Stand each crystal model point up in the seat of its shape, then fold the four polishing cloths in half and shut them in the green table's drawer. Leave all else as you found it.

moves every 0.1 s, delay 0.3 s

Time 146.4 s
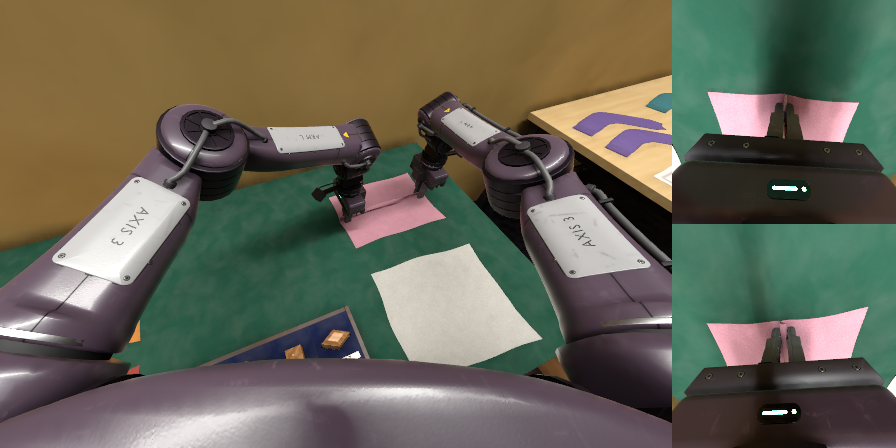C554 R568647384500600500537500407009e565558311 L508647359500600500462500592002e458548311 E500554

R499501497
L499503499
hold
hold
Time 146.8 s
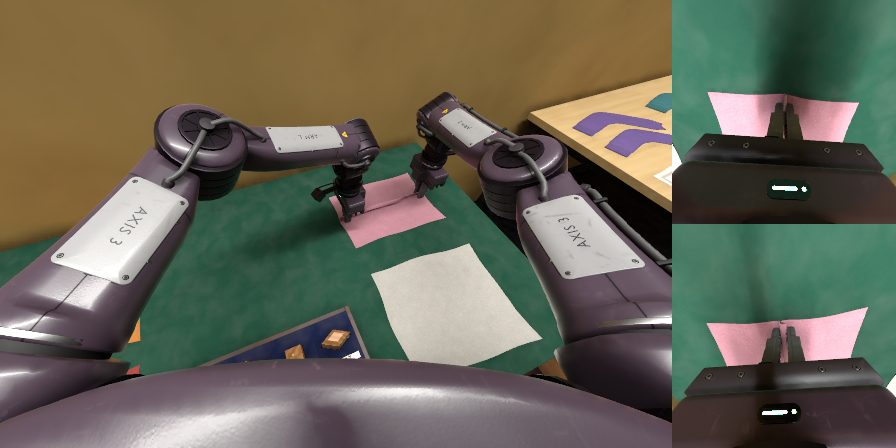C554 R568647384500600500538500407009e564559311 L508647359501600500462500592002e458548311 E500554

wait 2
R499499497 L498500499
R499496497501499501500 L498498499500500501500
R499492496 L499493498
R500487495 L499487498
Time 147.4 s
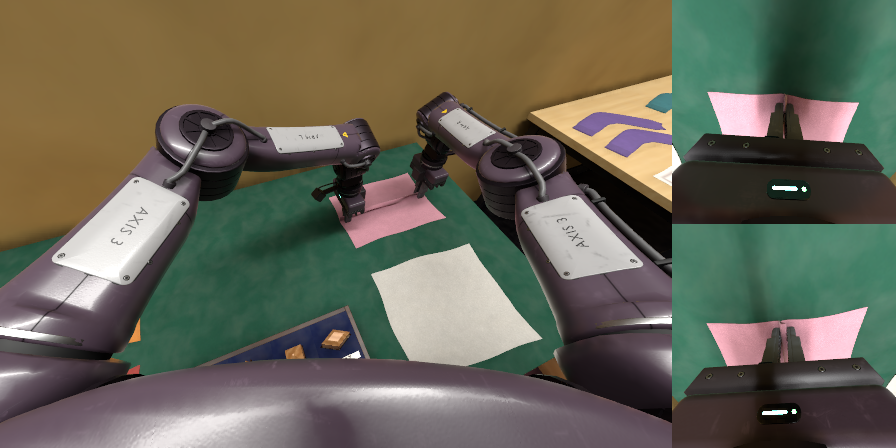C554 R568647384500600500537500407009e563559311 L508647359500600500462500592002e458548311 E500554

R499482494e507487500 L499483497
R499480494e506486499 L499480496
R501478493e507486499 L499478495
R501476492 L501476494
